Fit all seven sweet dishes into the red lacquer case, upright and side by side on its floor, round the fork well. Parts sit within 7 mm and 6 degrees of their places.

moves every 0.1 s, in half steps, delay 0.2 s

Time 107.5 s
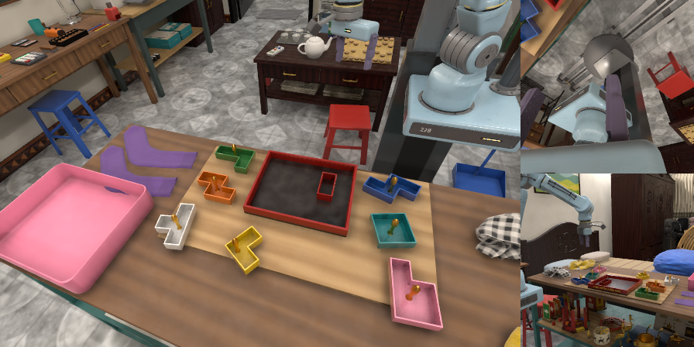C547 R545584426500600493435505576072e616498448

hold
B500497500
B500490500
B500480500
B500470500
B500461500
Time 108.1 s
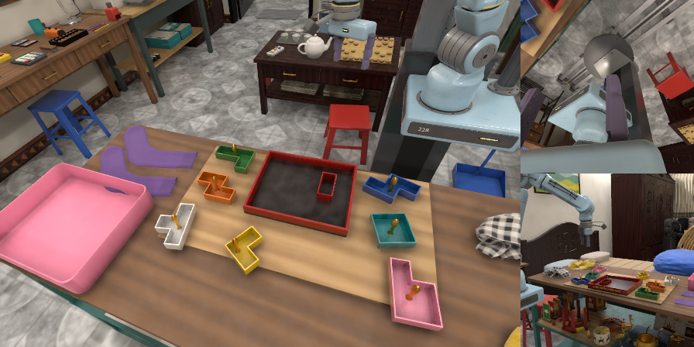C547 R542583427500600493435505576072e615498448

B500453500
B500446500
B500440500
B500437500
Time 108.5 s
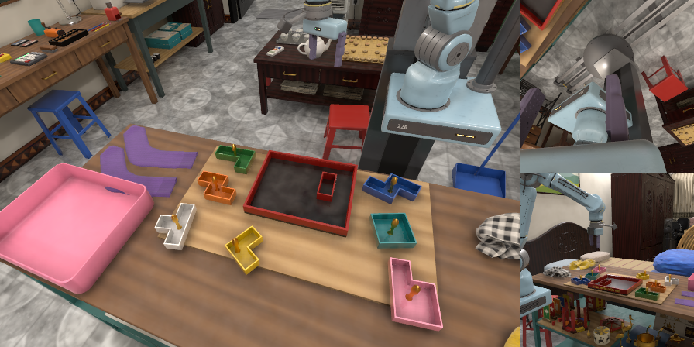C547 R526584434500600493435505576072e600498454

B500436500
B500434500
B500434500
B500437500
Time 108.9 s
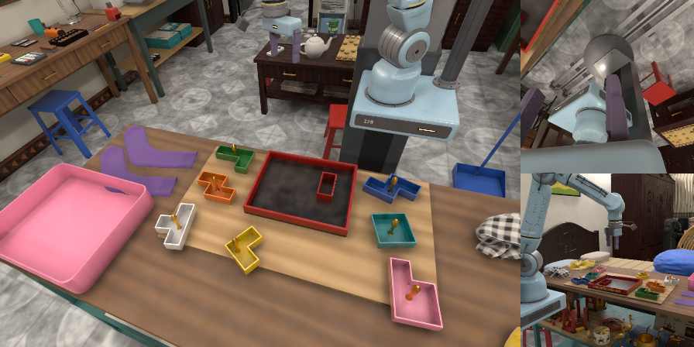C547 R500583443500600493435505576072e575498463

B500442500
B500447500
B500454500
B500461500
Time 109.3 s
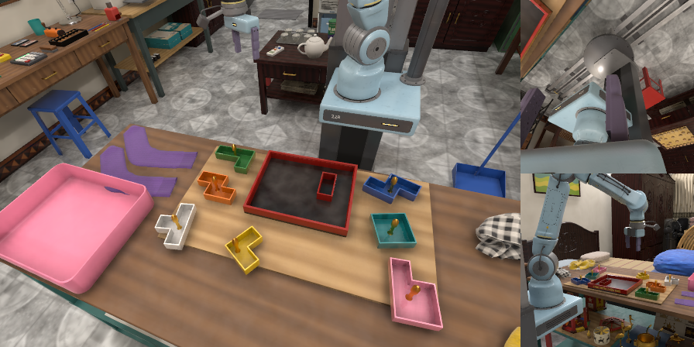C547 R474584453500600493435505576072e549498473

B500470500
B500480500
B500490500
hold
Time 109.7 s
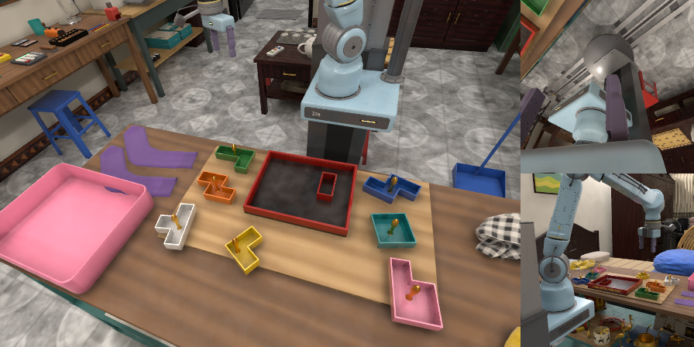C547 R460584459500600493435505576072e533498479

hold
hold
hold
R498502496500500500460
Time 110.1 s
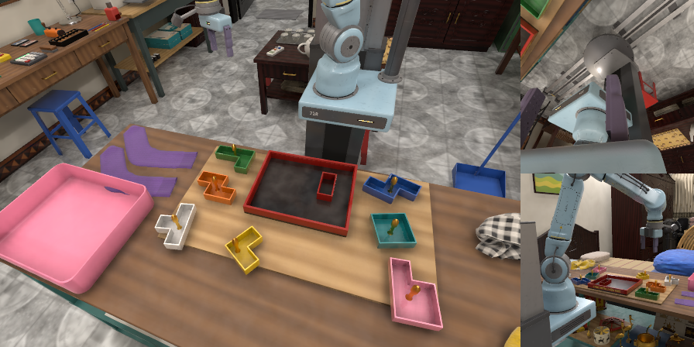C547 R459584459500600493435505576072e530498480

R493510471499500502460
R485518439497498503460
R479528411493496505467
R475534398491494508500
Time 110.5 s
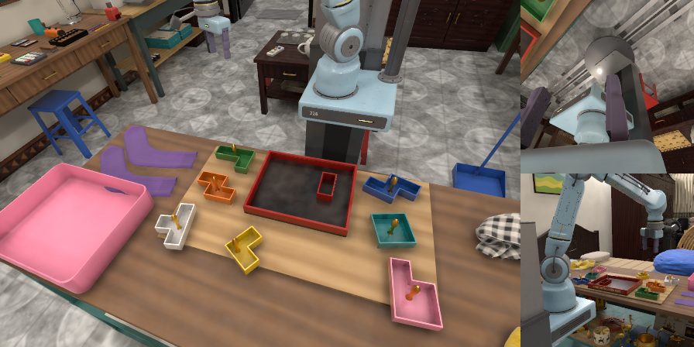C547 R458585455499600492435505576059e529499479

R472534391490492510500
R473536386487492510500
R472536388487492510500
R471536389488492511500e455532457
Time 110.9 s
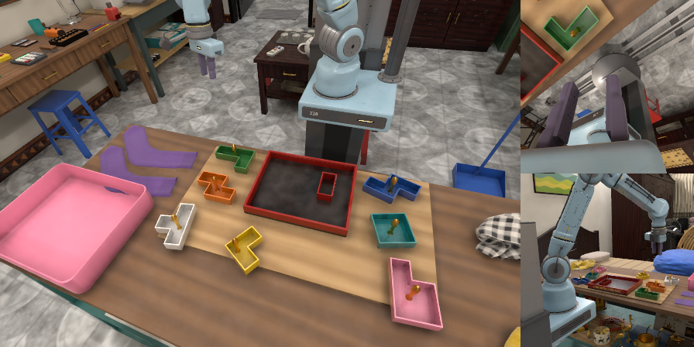C547 R452592433494599486431506572032e521502472

R470536387488492511500e457534455
R471534389487492513500e460536450
R472534388487492513500e463540447
R472536388488492511500e464546443
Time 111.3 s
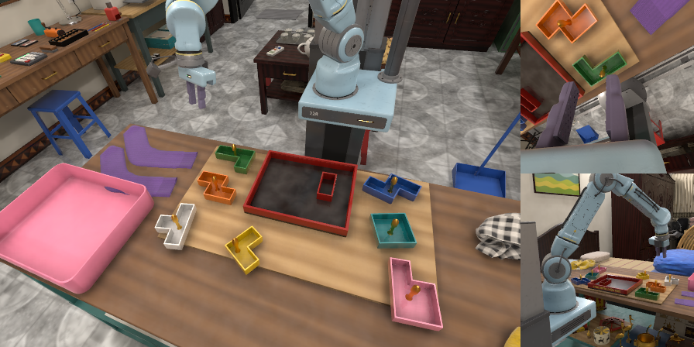C547 R446599409488597478427506568032e512509462

R471538389490492512500e465550441
R471538389489492514500
R471542389487492513500
R471548392489492514500
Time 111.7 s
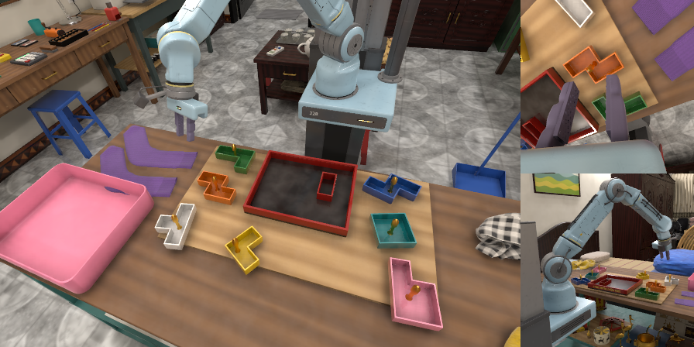C547 R440607385481593469423505563032e504519449

R473552399489494514500
R475558403490494512500
R478562418491494511500
R482564437492496509500
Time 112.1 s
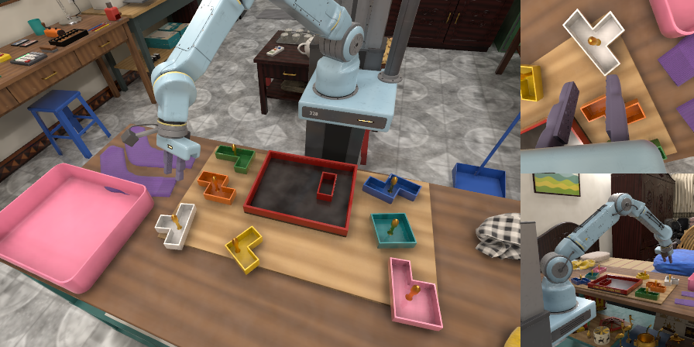C547 R434618363474588461419502559032e498533435

R487556462495498506500
R492546481
R497524495
R498510499
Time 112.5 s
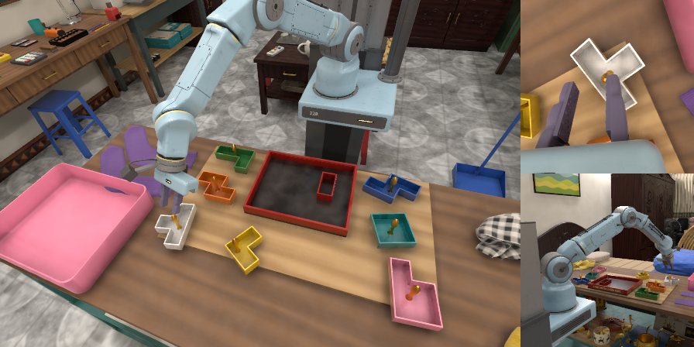C547 R431631351471585457417500556032e494547425

hold
hold
R498526506e501512493
R497550507500498503500e496524489
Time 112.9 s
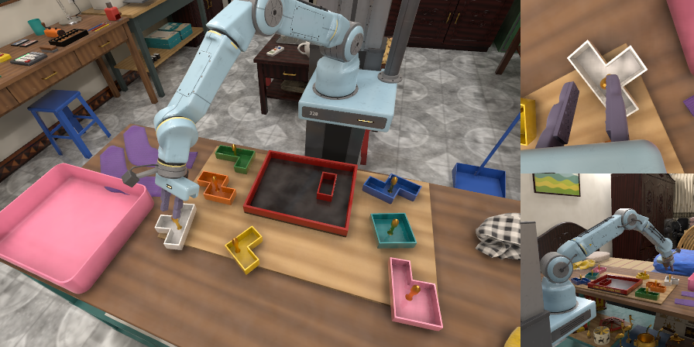C547 R430633350471585457417500556032e494550424

R500558503
R504544498500500500477
R505526497
hold
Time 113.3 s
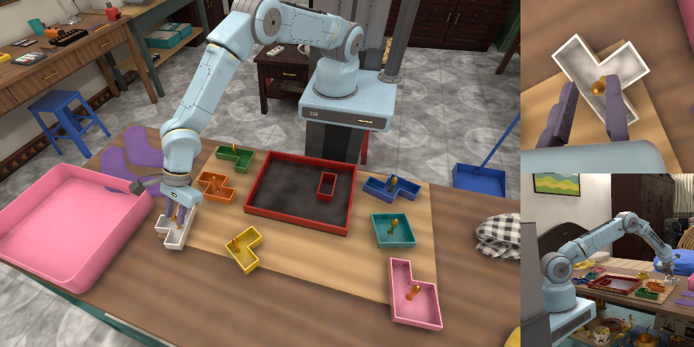C547 R430642351470585456417499556032e493554423

hold
hold
hold
R502498501500500500494
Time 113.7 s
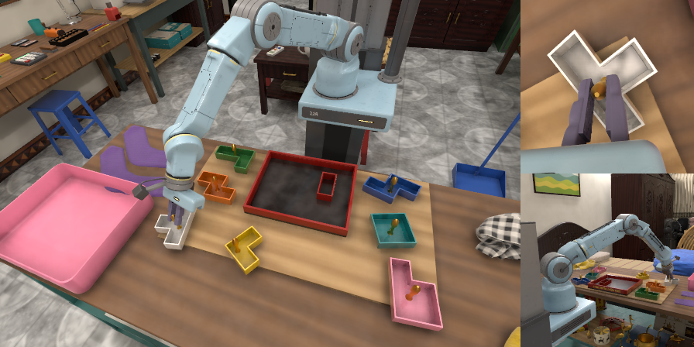C547 R431645350471585457417500556013e492556422

hold
hold
hold
hold
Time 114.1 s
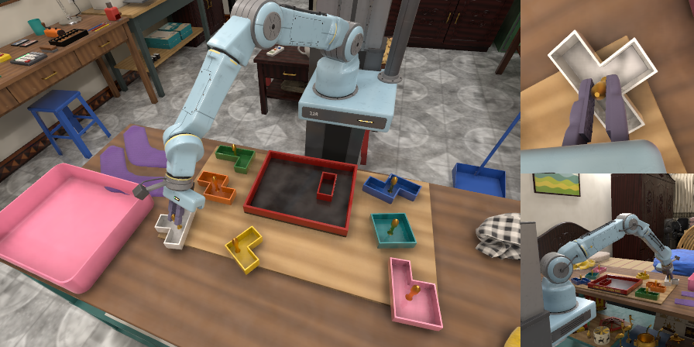C547 R431644351471585457417500556013e492556422

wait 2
R501498498
hold
R500498500
hold
R500494500
R500470500
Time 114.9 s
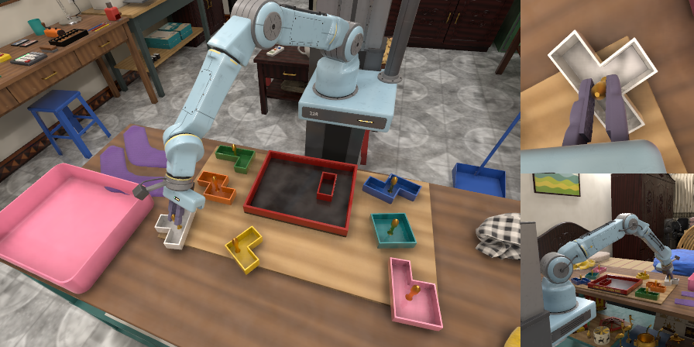C547 R431644350471585457417500556013e493556422

R502442501
R509414505500496500500
R522406510500490500500
R551426528500476500500
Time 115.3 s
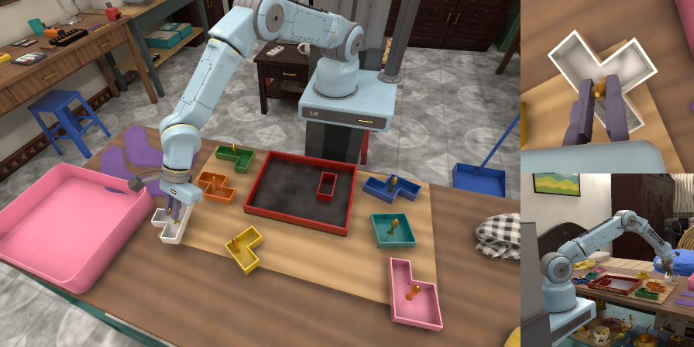C547 R431636351471585456417500555013e494552423

R581460542500460500500
R598484550500452500500
R604494553500448500500
R607498552500446500500
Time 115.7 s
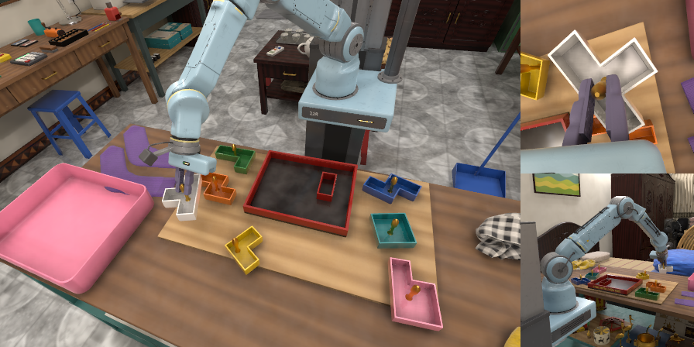C547 R444622357480585451407499536013e497536433

R606498554498448499500e473474581
R604500553498448499500e474482574
R606500554500448500500e480486566
R605500551501448498500e486490556
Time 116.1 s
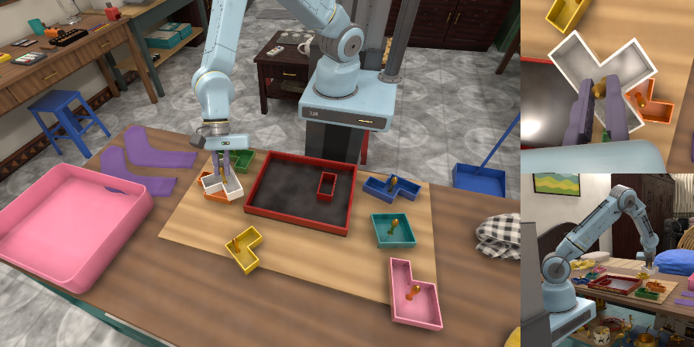C547 R467622369500585447400499498013e493527451

R604500553501448498500
R607500555500446500500
R609500556500448500500
R605504554501450498500
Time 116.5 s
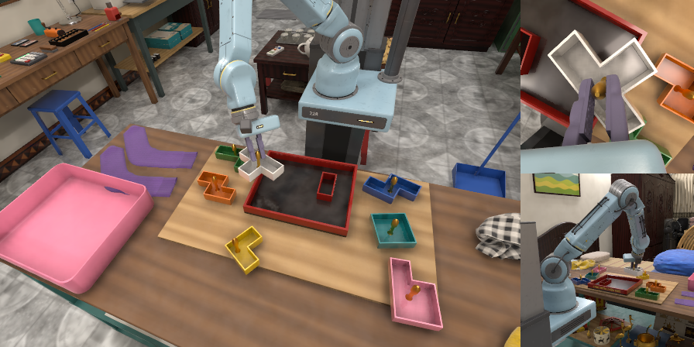C547 R490622380520585451408499460013e490524463

R601510553500454497500
R586526546498468499500
R562542534500484500500
R536548519
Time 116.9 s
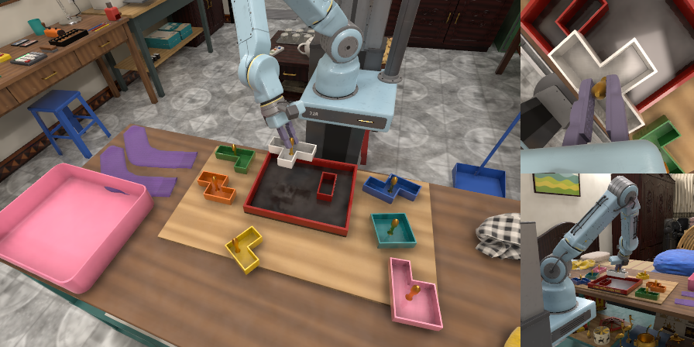C547 R511624392536585461427500432013e490523469

R511542506
R502524501
R500506500
hold
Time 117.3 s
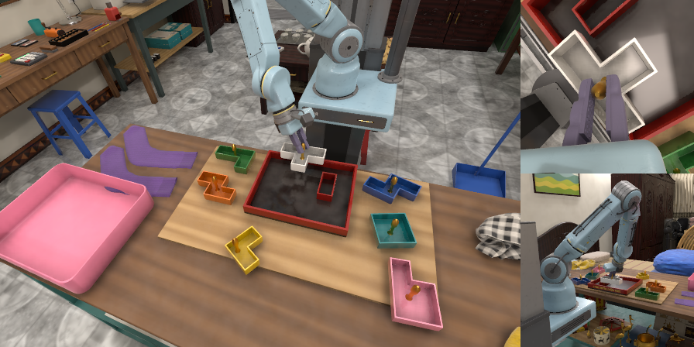C547 R518633395538585463430500428013e487527465

hold
hold
R500500500
hold
R500502500
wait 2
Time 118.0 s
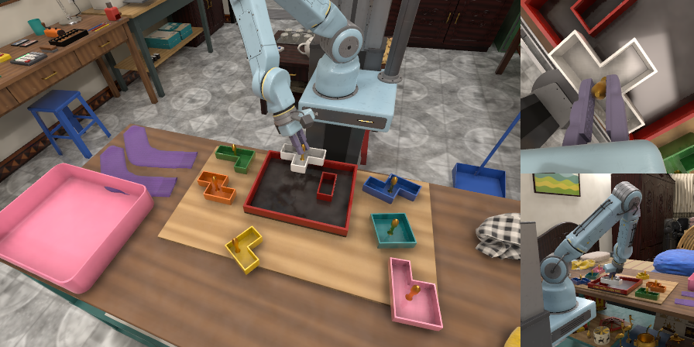C547 R518633395538585463430500429013e487527464

hold
R498500499
R497506497
R497510497
R498510499
R500510500
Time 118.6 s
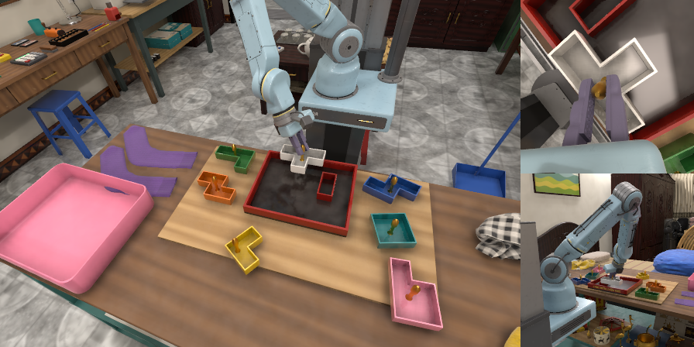C547 R518634395538585463430500429013e486528464

R500510500
R500510500
R500510500
R500510500
